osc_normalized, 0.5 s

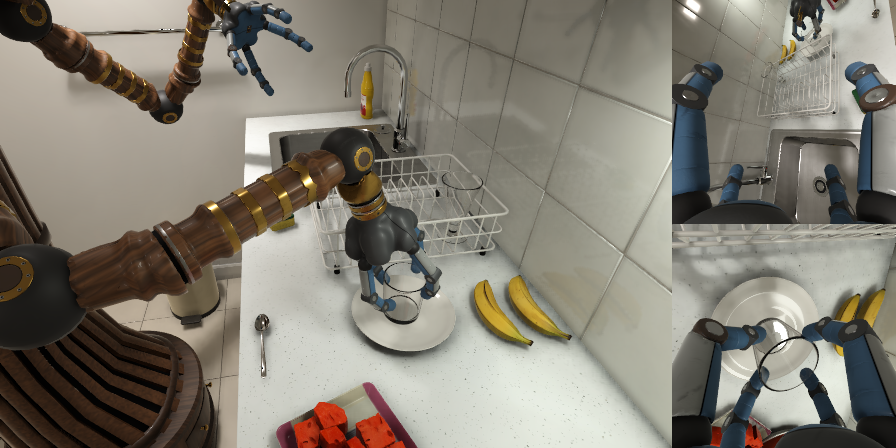R 838 -379 85, 37 -4 -93, 57 -78 26, 73, tips 0 -45 178, 47 -1 178, 0 48 178, -46 0 178. L 662 188 377, 57 -65 -50, -79 -61 -9, 195, tips 0 110 179, 110 0 179, 0 -110 179, -110 0 179. Camera 626 -898 593, 14 82 -56, 98 -18 -1

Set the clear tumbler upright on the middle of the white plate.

[0.002, 0.001, -0.046, 0.000, 0.000, 0.000, 0.40, 0.000, 0.000, 0.000, 0.001, 0.006, -0.003, 0.000, 0.000, 0.000, 0.000, 0.000, 0.000, -0.001, 0.002, 0.000, 0.000, 0.000, 0.000, -1.00, 0.000, 0.000, 0.000, 0.000, 0.000, 0.000, 0.000, 0.000, 0.000, 0.000, 0.000, 0.000]
